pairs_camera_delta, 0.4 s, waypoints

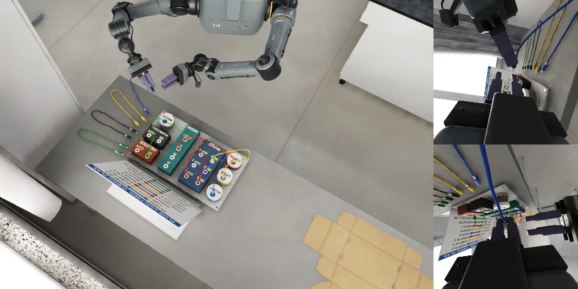R -306 -269 1604, 47 84 26, 79 -54 29, 12. L -243 -279 1604, -78 55 -29, -4 42 91, 20. Base. Camera 2249, 4 -42 -91

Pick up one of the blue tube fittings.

R: position x=+1 y=-15 z=-15 rotation rx=+0.2 ry=-0.2 rz=-0.9 grip=-12 | L: position x=-7 y=+5 z=-3 rotation rx=+0.0 ry=+0.1 rz=+0.1
